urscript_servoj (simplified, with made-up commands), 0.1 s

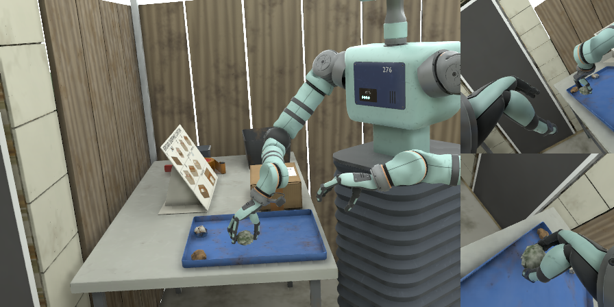R joints 33 26 -53 88 33 -97 112, 480 -142 63, 0 0 -100, 91 -42 0, 47, tips 13 14 104, 18 78 107, 3 69 105. L joints 8 55 -32 127 43 -29 39, 389 134 227, 26 -51 -82, -77 41 -50, 66, tips 12 0 105, 17 -78 107, 3 -78 105. Torso joints 362. Base. Camera 1170 955 660, -50 -83 -25, -84 53 -8
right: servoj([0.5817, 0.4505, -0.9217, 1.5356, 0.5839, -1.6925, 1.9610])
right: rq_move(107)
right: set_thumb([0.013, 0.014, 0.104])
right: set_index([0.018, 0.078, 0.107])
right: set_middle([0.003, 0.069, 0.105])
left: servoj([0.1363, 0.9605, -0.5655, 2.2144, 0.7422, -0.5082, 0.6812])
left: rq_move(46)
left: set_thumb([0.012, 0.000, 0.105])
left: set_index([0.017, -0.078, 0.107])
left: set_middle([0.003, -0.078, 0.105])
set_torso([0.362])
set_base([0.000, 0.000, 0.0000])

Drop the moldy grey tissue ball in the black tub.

right: servoj([0.5124, 0.5476, -0.8769, 1.6815, 0.6386, -1.7826, 2.0099])
right: rq_move(153)
right: set_thumb([0.013, 0.021, 0.103])
right: set_middle([0.004, 0.063, 0.104])
left: servoj([0.1356, 0.9593, -0.5652, 2.2153, 0.7410, -0.5102, 0.6819])
left: rq_move(45)
left: set_thumb([0.013, 0.000, 0.105])
left: set_index([0.018, -0.082, 0.106])
left: set_middle([0.003, -0.078, 0.106])
set_base([0.000, 0.000, -0.0002])
